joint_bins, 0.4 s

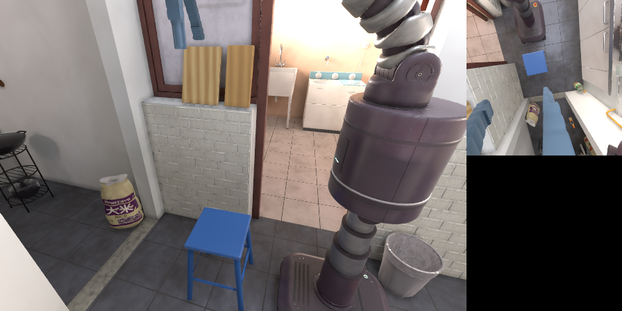R joints -6 17 -2 3 3 38 11, 644 110 1299, 0 0 -100, 0 100 0, 116. Torso joints 334. Camera 301 738 1319, 25 -84 -48, -96 -28 -1

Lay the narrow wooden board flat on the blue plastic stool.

132 122 128 139 128 119 115 255 128
